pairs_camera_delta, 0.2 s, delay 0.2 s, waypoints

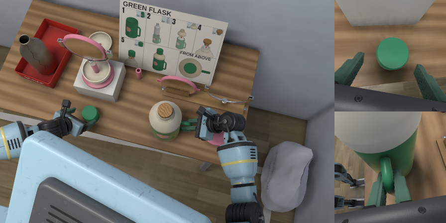R 72 54 1208, -71 8 70, 19 -94 29, 14. L -337 20 1256, 28 -23 93, 86 50 -14, 88. Base. Camera 2024, 0 -29 -96

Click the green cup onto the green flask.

R: position x=+0 y=-1 z=+0 rotation rx=+0.1 ry=-0.3 rz=-0.4 grip=-13 | L: position x=+3 y=-2 z=+8 rotation rx=+0.1 ry=+0.2 rz=+0.6 | base forward=+0 left=+0 turn_left=+0.0
